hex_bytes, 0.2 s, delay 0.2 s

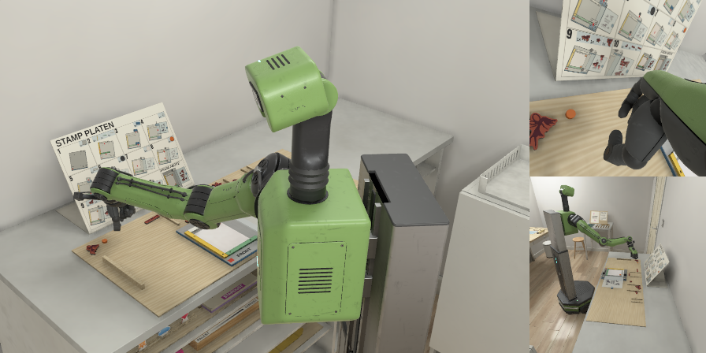R -397 993 1475, 6 100 -2, 2 2 100, 11, tips 18 28 106, 18 66 108, 6 44 74, -10 40 66. Base. Camera 1067, 1 49 87, 100 -2 0

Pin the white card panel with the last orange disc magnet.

87887478E7C37DA6D9E18800800800800800800800800800800800800800800800
